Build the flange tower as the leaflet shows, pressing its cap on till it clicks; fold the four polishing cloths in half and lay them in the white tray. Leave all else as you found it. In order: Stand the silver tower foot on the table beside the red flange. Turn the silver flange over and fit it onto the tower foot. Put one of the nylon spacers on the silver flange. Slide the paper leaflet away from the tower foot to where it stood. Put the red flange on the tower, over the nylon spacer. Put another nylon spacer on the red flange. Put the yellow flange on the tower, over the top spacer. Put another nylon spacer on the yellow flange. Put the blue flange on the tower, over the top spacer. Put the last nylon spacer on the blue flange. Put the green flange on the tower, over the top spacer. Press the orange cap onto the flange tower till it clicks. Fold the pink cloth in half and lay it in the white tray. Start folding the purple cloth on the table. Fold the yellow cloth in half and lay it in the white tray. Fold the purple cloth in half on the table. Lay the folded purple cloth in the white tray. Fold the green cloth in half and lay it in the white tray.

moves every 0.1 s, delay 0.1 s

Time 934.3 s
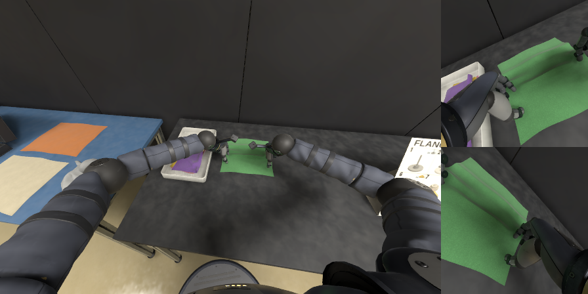C546 R559640364508599491515507599027t515517624i515576625m506544574r490540566l479539559e613586291 L509640371530595488485492401027t515483624i515424625m507457574r490460565l479461559e426581305 E492546

hold
Li499491500
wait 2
R501503502i500504501 L499503503i498492500
R501502503 L499503504
R501502504 L500504505
R501503505 L500504506i499494500
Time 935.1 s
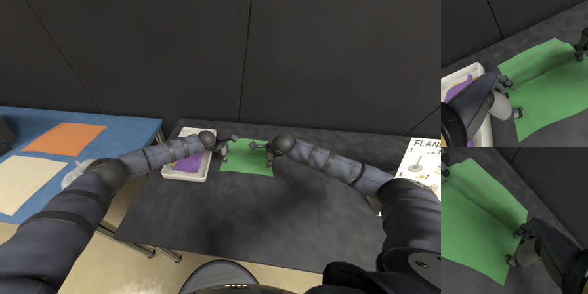C546 R559640364508599492515507599027t515517624i515576626m506544574r490540566l479539559e613586291 L509640371530595488485492401029t515483624i515421625m507457574r490460565l479461559e427581305 E492546

R501503505 L500504506i499494501
R501502504 L500504506
R500502504 L500504505i500494501
Ri499505500
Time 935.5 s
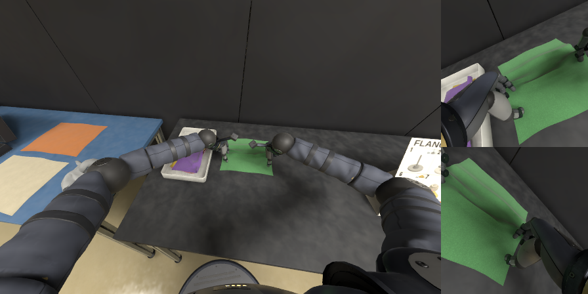C546 R559640365508599492515507599027t515517624i515576626m506544574r490540566l479539559e613586291 L509640373530595488485492401027t515483624i514425625m507457574r490460565l479461559e428581305 E492546

L499504502i500491500
hold
Ri500504499 Li499490500
hold
R501502501
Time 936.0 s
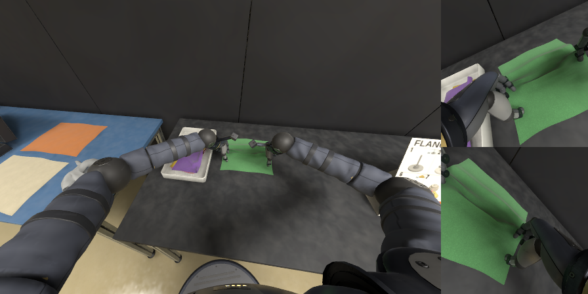C546 R559640366508599492515507599028t515517624i515577626m506544574r490540566l479539559e613586291 L509640373530595488485492401027t515483624i515424625m507457574r490460565l479461559e429581305 E492546

hold
R500500501 L499501502
R500496501i500502501 L499498502
R500491502i500500501 L500493503
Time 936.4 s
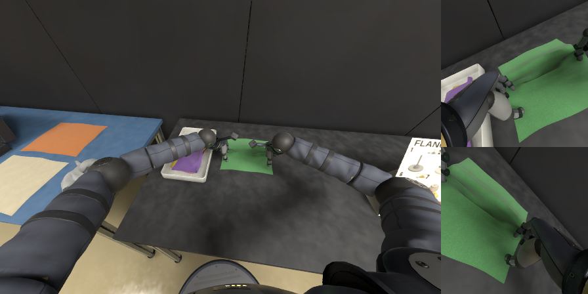C546 R559640365508599491515508599029t515517624i515580625m506544574r490540566l479539559e613586291 L509640373530595488485492401030t515483624i514419626m507457574r490460565l479461559e428580305 E492546

R501488504i500497500 L500489504i500499500
R501489509502500500500i500496500 L501489508501501500500i501506500
R502494517503501500500 L502494516503501500500i501507500
R503499523504501500500 L504498523504500500500i500506500
